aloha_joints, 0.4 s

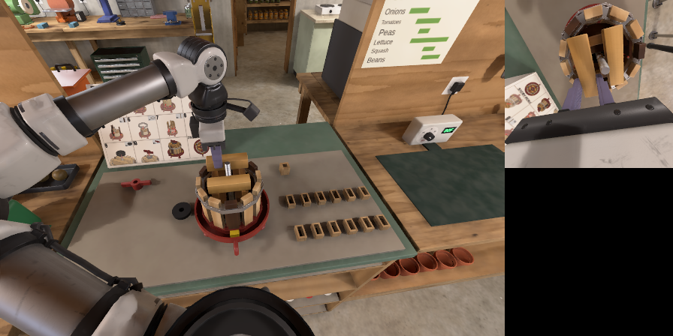R joints -67 110 73 117 65 95 35, 635 20 1113, 0 0 -100, -100 0 0, 27. Torso joints 676. Base. Camera 250 -11 1469, 69 -10 -72, -14 -99 0
[-1.164, 1.913, 1.266, 2.050, 1.130, 1.664, 0.610, 0.25, 0.676, 0.000, 0.000, 0.000]

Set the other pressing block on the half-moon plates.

[-1.168, 1.907, 1.271, 2.061, 1.136, 1.657, 0.606, 0.15, 0.676, 0.000, 0.000, 0.000]
